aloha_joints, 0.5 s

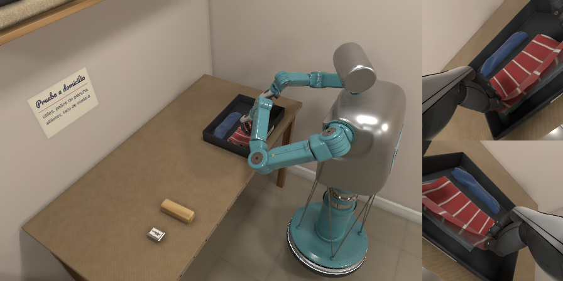R joints 69 28 -58 109 43 -101 61, 510 -111 925, -18 0 -98, 98 0 -18, 0, tips 15 41 123, 22 53 125, 5 52 124. L joints 65 24 -56 109 38 -104 60, 506 96 919, -17 0 -98, -98 0 17, 0, tips 16 -37 126, 22 -49 125, 4 -48 125. Torso joints 267. Base. Camera -50 1203 2006, 43 -59 -68, -84 -55 -6
[1.140, 0.418, -0.969, 1.901, 0.667, -1.821, 1.054, 0.00, 0.016, -0.037, 0.126, 0.022, -0.049, 0.125, 0.004, -0.048, 0.125, 1.198, 0.487, -1.015, 1.905, 0.745, -1.771, 1.071, 0.00, 0.015, 0.041, 0.123, 0.022, 0.053, 0.125, 0.005, 0.052, 0.124, 0.267, 0.000, 0.000, 0.000]

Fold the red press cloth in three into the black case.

[1.190, 0.350, -0.950, 1.633, 0.733, -1.754, 0.926, 0.00, 0.017, -0.057, 0.119, 0.020, -0.040, 0.122, 0.005, -0.043, 0.123, 1.243, 0.406, -1.007, 1.625, 0.811, -1.716, 0.931, 0.00, 0.016, 0.049, 0.120, 0.021, 0.045, 0.122, 0.005, 0.051, 0.123, 0.267, 0.000, 0.000, 0.000]
